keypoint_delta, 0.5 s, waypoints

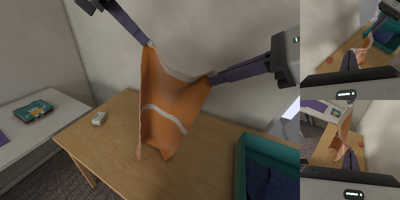R 183 150 309, -54 63 56, 52 -27 81, 3. L -21 59 373, 62 70 35, 38 12 -92, 4. Base. Head 14 36. Camera 1354, 0 58 81, 100 0 0

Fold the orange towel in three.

R522453495502517474501514485 L500495499508502465518498476 B500500500 E500500
